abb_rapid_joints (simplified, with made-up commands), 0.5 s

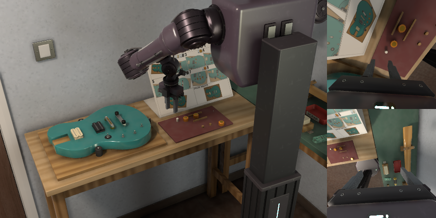R joints -12 120 15 124 -73 25 135, 378 -347 408, 0 0 -100, 0 -100 0, 110. L joints 48 31 -71 78 -75 -33 61, 460 142 85, 0 0 -100, -91 -41 0, 37. Torso joints 922. Base. Camera -990 733 1045, 80 -30 -52, -37 -93 -3
T_ROB_R: MoveAbsJ [-11.8,120.3,15.3,124.3,-73.4,24.9,135.3], v10, fine, tool0;
T_ROB_R: g_MoveTo 110.0;
T_ROB_L: MoveAbsJ [47.7,30.6,-71.4,78.1,-75.3,-33.4,61.3], v10, fine, tool0;
T_ROB_L: g_MoveTo 36.7;
Set_torso [922.5];
Set_base [0.0,0.0,0.0];

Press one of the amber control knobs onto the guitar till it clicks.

T_ROB_R: MoveAbsJ [-11.9,120.3,15.4,124.4,-73.4,24.9,135.5], v10, fine, tool0;
T_ROB_L: MoveAbsJ [38.4,19.7,-61.3,71.7,-75.2,-46.1,118.9], v150, fine, tool0;
Set_base [-0.1,0.0,0.0];
